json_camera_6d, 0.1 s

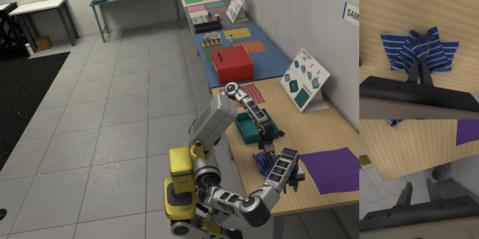R 488 310 1255, 24 77 59, 97 -21 -11, 36. L 473 203 1529, 20 78 59, 4 60 -80, 7. Base. Camera 2006, -15 -79 -59
{"right": {"position": [0.488, 0.310, 1.255], "rotation": [-0.034, -0.596, 0.802, 0.971, -0.210, -0.115], "gripper": 0.036}, "left": {"position": [0.473, 0.203, 1.529], "rotation": [0.979, -0.184, -0.088, 0.040, 0.595, -0.803], "gripper": 0.007}, "base": [0.000, 0.000, 0.000]}

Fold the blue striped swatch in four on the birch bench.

{"right": {"position": [0.488, 0.310, 1.255], "rotation": [-0.034, -0.597, 0.802, 0.971, -0.210, -0.115], "gripper": 0.036}, "left": {"position": [0.477, 0.217, 1.540], "rotation": [0.979, -0.184, -0.088, 0.039, 0.594, -0.803], "gripper": 0.005}, "base": [0.000, 0.000, 0.000]}
